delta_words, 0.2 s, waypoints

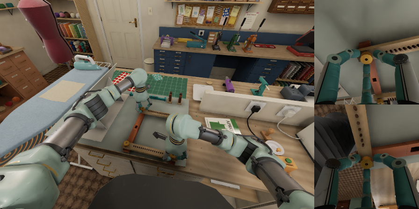R 76 576 243, 0 100 0, 81 0 58, 35, tips 0 -25 147, 22 13 147, -22 13 147. L -94 574 546, 0 100 0, 100 0 3, 34, tips 0 25 146, 22 -12 147, -21 -13 147. Base. Head 7 44. Camera 1541, 0 70 71, 100 0 0

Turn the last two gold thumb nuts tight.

R left 1 near 1 cw 14 close 24t500508498i493496498m506496498 L left 1 cw 15 close 10t500496500i495502500m505503500 B500500499
